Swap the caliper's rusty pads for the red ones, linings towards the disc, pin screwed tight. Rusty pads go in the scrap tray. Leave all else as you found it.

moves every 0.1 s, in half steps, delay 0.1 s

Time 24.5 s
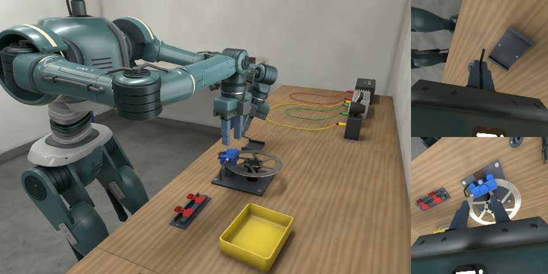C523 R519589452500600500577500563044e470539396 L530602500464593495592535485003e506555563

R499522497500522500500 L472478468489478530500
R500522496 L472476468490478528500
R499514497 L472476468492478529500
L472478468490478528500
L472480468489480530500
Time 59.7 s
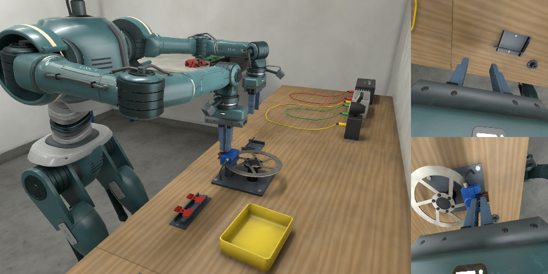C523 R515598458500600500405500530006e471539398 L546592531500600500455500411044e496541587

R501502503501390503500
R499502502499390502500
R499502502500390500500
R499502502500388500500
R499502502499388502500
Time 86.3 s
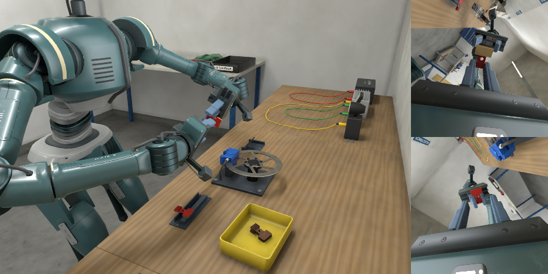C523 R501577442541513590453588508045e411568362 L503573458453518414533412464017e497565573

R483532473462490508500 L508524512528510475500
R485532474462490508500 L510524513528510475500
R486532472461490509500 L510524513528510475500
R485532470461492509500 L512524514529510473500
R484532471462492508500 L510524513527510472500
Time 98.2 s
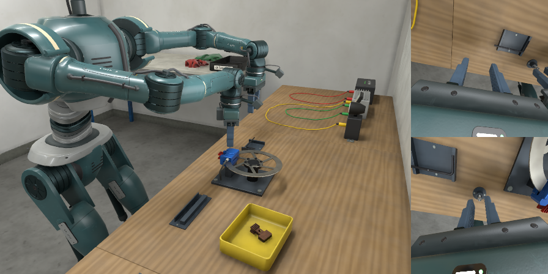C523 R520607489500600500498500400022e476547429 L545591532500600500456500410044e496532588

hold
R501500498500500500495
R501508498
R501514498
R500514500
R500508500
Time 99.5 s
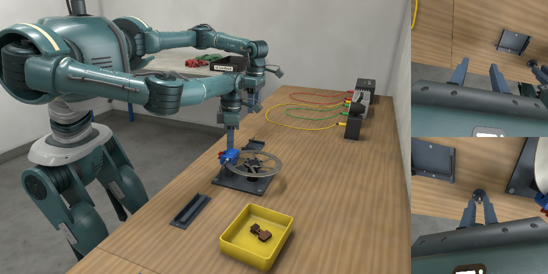C523 R521610489500600500498500400017e476548429 L545591532500600500456500410044e496532588

hold
hold
R500498500
R498484499
R497468497500498500500
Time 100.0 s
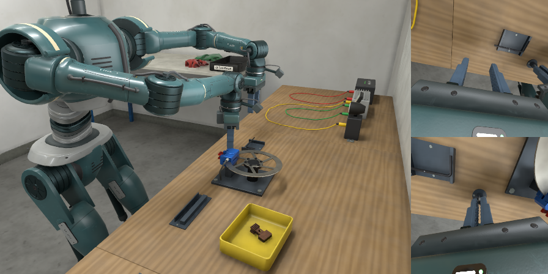C523 R521610489500600500498500400006e476548429 L545591532500600500456500410044e496532588

R495452481500486500500
R492440462500474500500
R491436450499468502500
R490438448499466502500
R489450445499464502500
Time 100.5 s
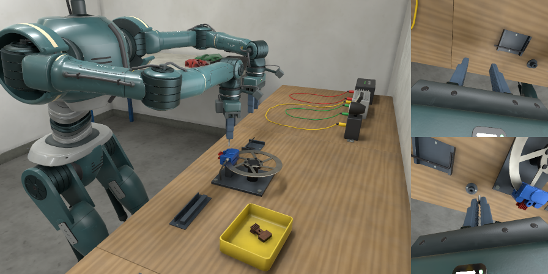C523 R519597482500600500513500401006e477541420 L545591532500600500456500410044e496532588

R488464442499464502500
R489482439500464500500
R489494439500466500500
R490500443499468502500
R491502450499472502500
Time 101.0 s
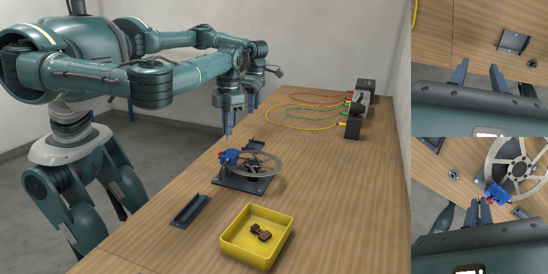C523 R516589466500600500545500411006e473537405 L545591532500600500456500410044e496532588

R494502465500480500500
R496500479500490500500
R498500490
hold
R500500500500500500500
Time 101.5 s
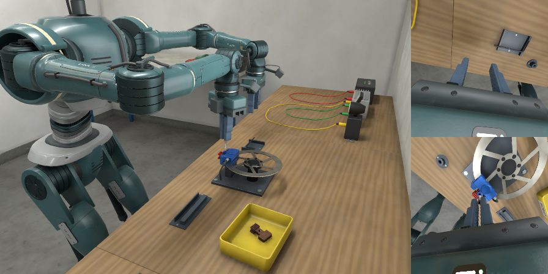C523 R515589458500600500558500419006e471537398 L545591532500600500456500410044e496532588

hold
R500502500
R502510501
R502518501
R502520501
R500520500
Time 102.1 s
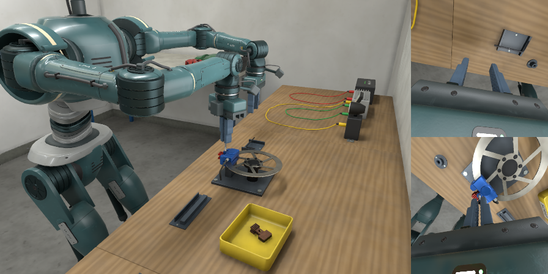C523 R515592458500600500558500419006e471538398 L545591532500600500456500410044e496532588

R500520500
R500520500
R500518500
R500516500e499518502
R500510500e499514502 Le499492497
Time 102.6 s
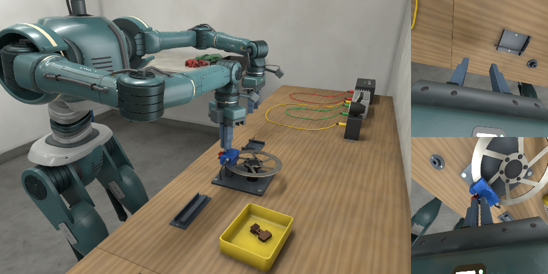C523 R515597458500600500558500419006e470540398 L545591532500600500456500410044e496532588

hold
hold
hold
R500500500500544500500
R500500500500588500500
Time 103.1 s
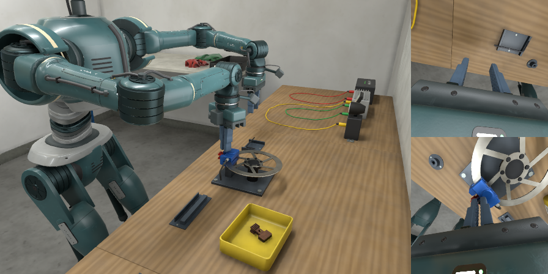C523 R515598458500600500556500417006e470542398 L545591532500600500456500410044e496531588

R500500500501608498500
R500500500501610498500
R500500500500610500500
R500500500500610500500
R502500501501610498500
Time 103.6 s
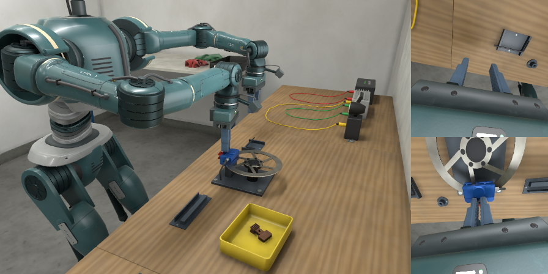C523 R515598458500600500462500408006e470544398 L545591532500600500456500410044e496531588

R501500503501610498500
R501500503501610498500
R501500503501610498500
R501500503501610498500 L500500500
R501500503501610498500e498518504
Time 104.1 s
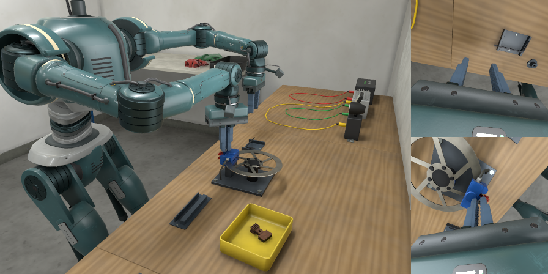C523 R515598458500600500401500483006e470546399 L545591532500600500456500410044e496531588

R501500503501610498500
R501500503501610498500
R501500503501610498500
R502500501501610498500
R504500502501610498500
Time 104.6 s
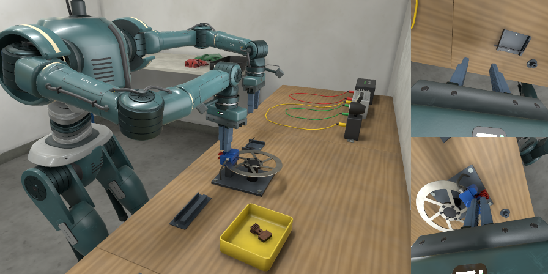C523 R515598458500600500433500574006e469550399 L545591532500600500456500410044e496531588

R504500502501610498500
R504500502501610498500
R502500501501610498500
R502500501501610498500
R502500501500610500500e501500503
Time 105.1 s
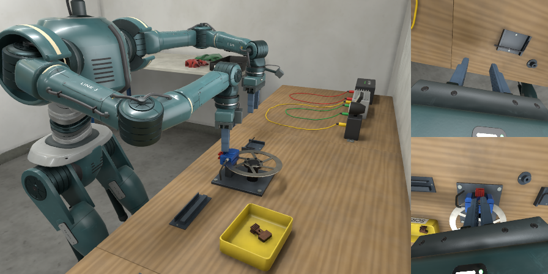C523 R515598458500600500527500596006e469553400 L545591532500600500456500410044e496531588

R502500501500610500500
R502500501498610499500
R502500501499610497500e502496501
R502500501501610498500
R502500501501610498500
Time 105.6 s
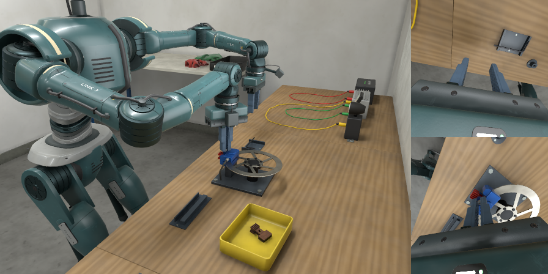C523 R515598458500600500596500528006e469554401 L545591532500600500456500410044e496531588

R502500501500602500500
R502500501500566500500
hold
hold
hold
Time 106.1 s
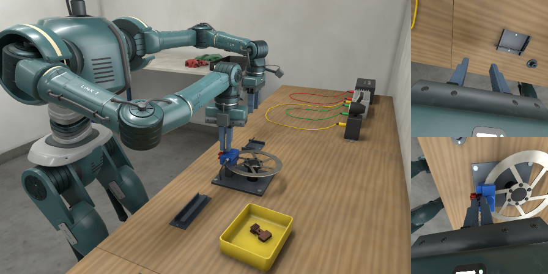C523 R515598458500600500595500470006e468556401 L545591532500600500456500410044e496531588

R500500500500500500510
R500500500500500500507
hold
R500500500
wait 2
R500502500500476500500
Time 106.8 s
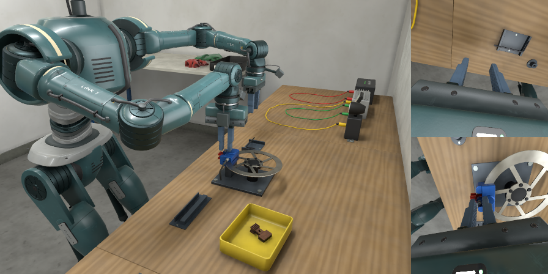C523 R515598458500600500595500469013e468556401 L545591532500600500456500410044e496531588

R500502500500432500500
R501500498500402500500
R500498500500392500500
R500500500500390500500
R500500500500390500500
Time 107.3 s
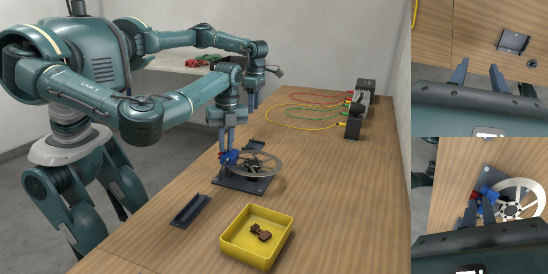C523 R515598458500600500595500530013e469553400 L545591532500600500456500410044e496531588

R500500500500390500500
R500500500499390502500
R500500500499390502500
R500500500500390500500
R500500500500390500500
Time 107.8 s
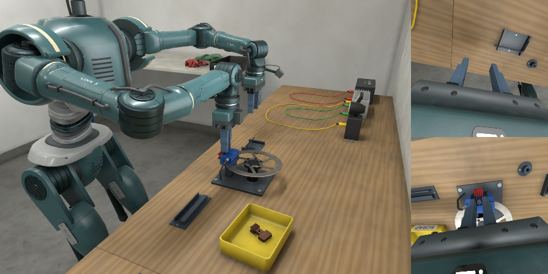C523 R515598458500600500526500597013e470549399 L545591532500600500456500410044e496531588

R500500500500390500500
R500500500500390500500
R500500500499390502500
R500500500499390502500
R500500500501390503500
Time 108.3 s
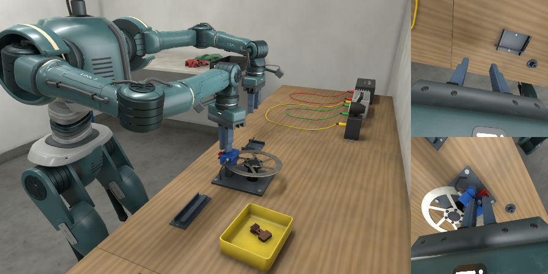C523 R515598458500600500432500573013e470545399 L545591532500600500456500410044e496531588

R500500500500390500500
R500500500500390500500
R500500500500390500500
R501500498499390502500
R500498500499390502500
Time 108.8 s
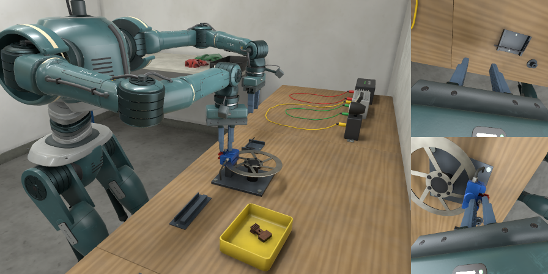C523 R515598458500600500402500481013e470543398 L545591532500600500456500410044e496531588

R500498500500390500500
R500500500502390501500
R500502500499390502500
R500500500499390502500
R500500500500390500500
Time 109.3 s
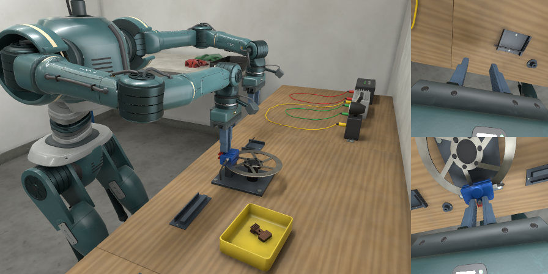C523 R515598458500600500463500407013e470541398 L545591532500600500456500410044e496531588

R500500500500414500500
R500500500500458500500
hold
R500500500500500500500
hold
